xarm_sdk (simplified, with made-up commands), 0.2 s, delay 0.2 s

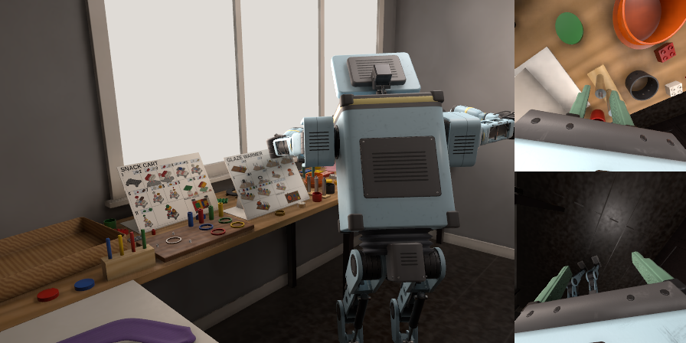R 449 -353 200, 0 0 -100, -16 -99 0, 110. L 626 221 104, 0 -2 -100, 3 -100 2, 36. Base. Camera -1361 411 584, 97 4 -22, 3 -100 -4
right.set_servo_cartesian([449.1, -352.7, 199.6, 180.0, 0.1, -9.4])
right.set_gripper_position(850)
left.set_servo_cartesian([625.7, 220.8, 103.6, 179.1, 0.1, 1.9])
left.set_gripper_position(279)
base.move(0.0, 0.0, 0.0)

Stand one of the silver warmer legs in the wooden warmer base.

right.set_servo_cartesian([449.1, -352.7, 199.8, 180.0, 0.0, -9.4])
left.set_servo_cartesian([625.7, 220.3, 65.6, 179.1, -0.1, 1.9])
base.move(-0.2, 0.0, 0.0)
